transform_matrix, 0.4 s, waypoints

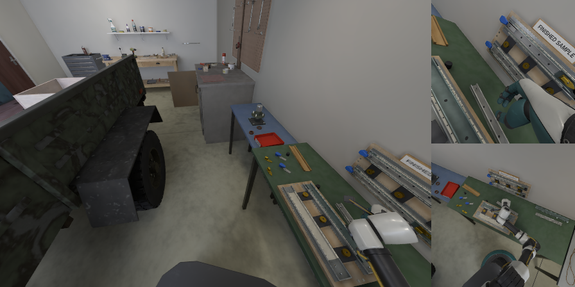R 435 -522 89, 13 -14 -98, 70 -69 19, 13, tips 15 32 124, 24 60 125, 7 61 125, -10 40 66, -21 39 60. Base. Camera 73 11 698, 75 16 -64, 20 -98 0
matrix: 0.705 0.697 0.130 0.435 0.709 -0.692 -0.138 -0.522 -0.006 0.189 -0.982 0.089; gripper: 0.013; thumb: 0.015 0.032 0.124; index: 0.024 0.060 0.125; middle: 0.007 0.061 0.125; ring: -0.010 0.040 0.066; little: -0.021 0.039 0.060
base: 0.000 0.000 0.000

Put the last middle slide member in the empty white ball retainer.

matrix: 0.653 0.737 0.172 0.431 0.757 -0.638 -0.141 -0.533 0.005 0.223 -0.975 0.089; gripper: 0.000; thumb: 0.016 0.040 0.121; index: 0.023 0.057 0.124; middle: 0.006 0.057 0.124; ring: -0.010 0.040 0.065; little: -0.021 0.039 0.058
base: 0.000 0.001 0.001
